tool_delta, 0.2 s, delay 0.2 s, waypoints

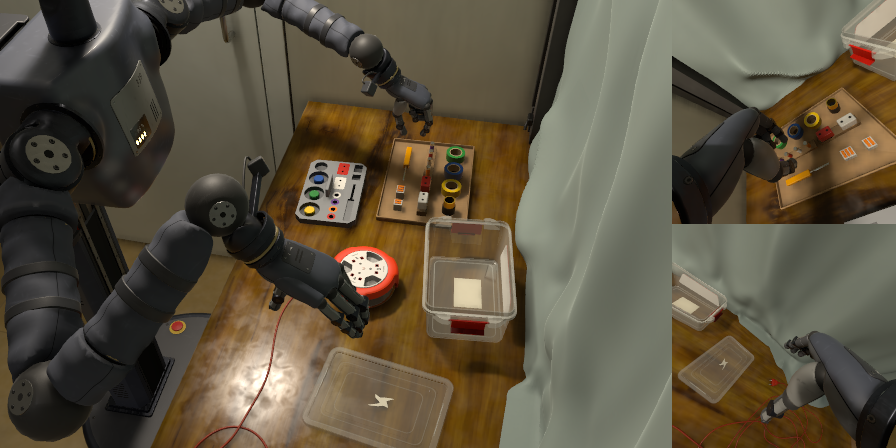R -52 740 561, 0 100 0, 98 0 -19, 96, tips 15 -12 123, 21 106 124, 4 106 125, -13 107 122, -28 104 102. L 144 982 1249, 4 100 -1, -98 4 17, 16, tips 15 -25 125, 15 -68 125, 6 -43 74, -10 -40 66, -22 -39 60. Base. Camera 1123, -3 72 70, 100 4 0

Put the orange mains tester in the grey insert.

R500500500 L451514563496500502499t500500500i499500500m500500499r500500500l500500500 B500500500
